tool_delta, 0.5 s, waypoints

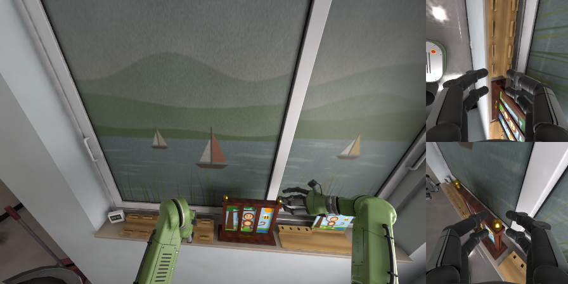R 312 496 437, -62 50 60, 70 0 72, 32, tips 19 -24 147, 18 24 147, -18 24 146, -18 -24 147. L -102 591 374, 3 91 42, 7 -42 90, 31, tips 19 24 147, 18 -24 147, -18 -24 146, -18 24 147. Base. Camera 1701, 0 45 89, 100 0 0

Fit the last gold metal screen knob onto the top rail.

R455490411500501501501t500500500i500500500m500500500r500500500 L500500500500500500501t500500500i500500500m500500500r500500500 B500500500
